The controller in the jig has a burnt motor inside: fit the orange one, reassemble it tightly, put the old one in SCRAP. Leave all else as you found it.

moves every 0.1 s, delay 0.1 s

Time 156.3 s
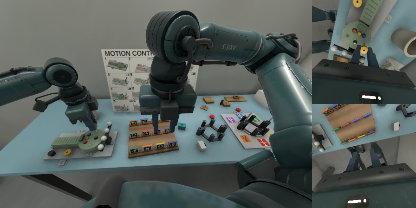C540 R504564292500600500600500505033e572524322 L439587312501600500470501595020e383538262 E481540

L499502500
L500501500
hold
hold
L500504500500500501500
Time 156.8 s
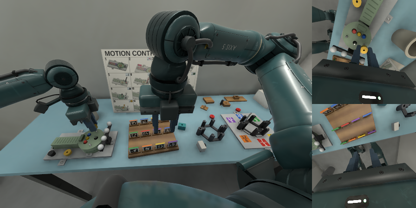C540 R504564292500600500600500505033e572524322 L439588312501600500470501595020e383539262 E481540

L499509500
L499511499
L499509500
L500507500
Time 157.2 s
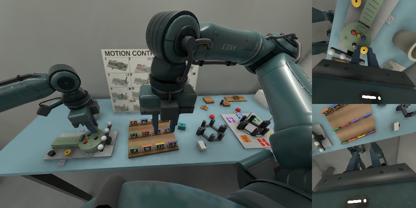C540 R504564292500600500600500505033e572524322 L439591312500600500470500595020e383540262 E481540

hold
L501502500
hold
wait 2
L500502500500504500500
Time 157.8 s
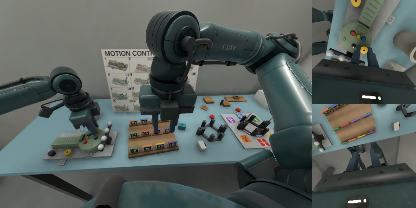C540 R504564292500600500600500505033e572524322 L439592312500600500470500595020e383541262 E481540

L500501500500522500500
L500501500500543500500e499500499
L501501500500555500500
L501501500500557500500
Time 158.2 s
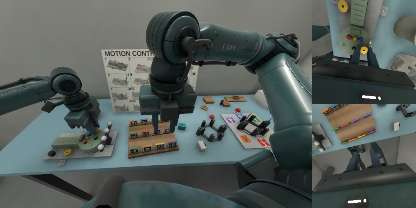C540 R504565292500600500600500505033e572524322 L439593312500600500509500600020e383542262 E481540

L501501500500558500500e500501500
L500501500500558500500
L500501500500557500500
Re500500499 L500501500500557500500e500500500
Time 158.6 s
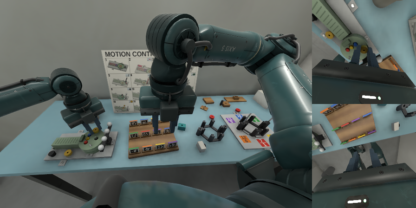C540 R504565292500600500600500505033e572524322 L439593312500600500579500561020e383542262 E481540

L500501499500557500500
L500501499500557501500
L500501499500558501500
L500501499500558501500e501500501
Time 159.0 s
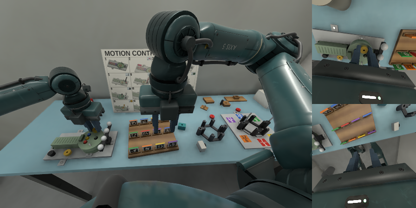C540 R504564292500600500600500505033e572523322 L439592312500600500599500484020e383542262 E481540

L500501499499557501500
L500501499499557501500
L500500499500557501500e500500500
L500500500500557500500
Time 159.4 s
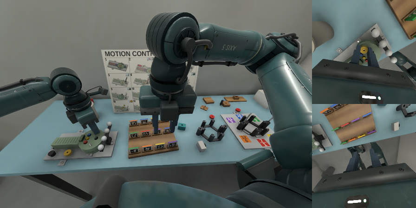C540 R504565292500600500600500505033e572524322 L439593312500600500555500417020e383543262 E481540

L500500500500557501500
L500500500500557501500e500498499
L500500500500557501500
L500500500500557500500
